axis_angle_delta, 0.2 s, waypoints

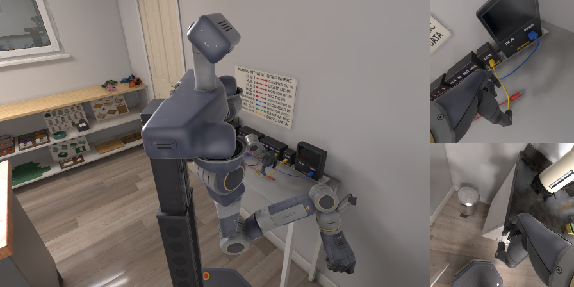R 429 -186 109, -4 22 -97, 46 -86 -21, 6, tips 17 32 106, 18 62 108, 6 43 74, -10 40 66, -22 39 59. L 291 383 45, 4 -5 -100, -71 -70 1, 39, tips 15 -8 119, 15 -81 114, 6 -43 74, -10 -40 66, -21 -39 60. Base. Camera 128 -698 835, -10 86 -49, 100 8 -5

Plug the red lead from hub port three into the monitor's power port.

right position: 0.0 0.0 0.0; rotation: 0.26 -0.96 0.03 0.1; gripper: 0.6; thumb: -0.1 0.0 0.0; index: 0.0 0.0 0.0; middle: 0.0 0.0 0.0; ring: 0.0 0.0 -0.1; little: 0.0 0.0 0.0
left position: 0.0 0.1 -0.3; rotation: 0.14 -0.94 0.31 0.2; gripper: 2.6; thumb: 0.1 -1.1 -1.2; index: 0.1 1.0 -0.6; middle: 0.0 0.0 0.1; ring: 0.0 0.0 0.0; little: -0.1 0.0 0.0
